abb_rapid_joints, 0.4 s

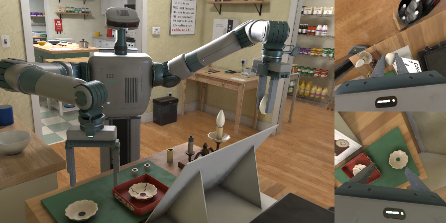R joints 102 22 -101 73 -78 87 -120, 720 -129 1012, 0 0 -100, -18 -98 0, 112. L joints -39 133 43 80 122 -91 121, 616 460 1184, 0 0 -100, 98 22 0, 34. Torso joints 685. Base. Camera 1479 -106 1473, -92 23 -31, 23 97 4
T_ROB_R: MoveAbsJ [102.2,21.6,-100.7,72.7,-77.6,87.1,-120.0], vmax, fine, tool0;
T_ROB_R: g_MoveTo 111.6;
T_ROB_L: MoveAbsJ [-39.3,132.6,42.9,79.8,121.7,-90.8,121.3], vmax, fine, tool0;
T_ROB_L: g_MoveTo 33.6;
Set_torso [685.5];
Set_base [0.0,0.0,0.0];

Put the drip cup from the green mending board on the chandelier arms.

T_ROB_R: MoveAbsJ [99.5,24.4,-101.5,71.4,-79.8,85.4,-124.0], vmax, fine, tool0;
T_ROB_L: g_MoveTo 30.7;
Set_base [0.1,0.0,0.0];
